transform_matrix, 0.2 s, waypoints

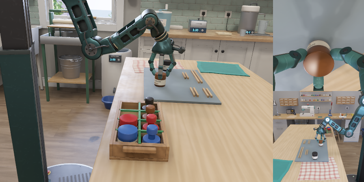R 460 -148 946, 0 0 -100, -100 -5 0, 43, tips 0 -29 153, 26 15 153, -26 15 152. Base. Camera 36 -1094 1251, 30 89 -35, 95 -30 4
matrix: 0.051 -0.999 -0.003 0.460 -0.999 -0.051 0.000 -0.148 0.000 0.003 -1.000 0.946; gripper: 0.043; thumb: 0.000 -0.029 0.153; index: 0.026 0.015 0.153; middle: -0.026 0.015 0.152
base: 0.000 0.000 0.000

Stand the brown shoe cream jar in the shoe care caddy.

matrix: 0.051 -0.999 -0.002 0.460 -0.999 -0.051 -0.001 -0.148 0.001 0.002 -1.000 0.968; gripper: 0.029; thumb: 0.000 -0.016 0.148; index: 0.008 0.005 0.145; middle: -0.010 0.006 0.146
base: 0.000 0.000 -0.001
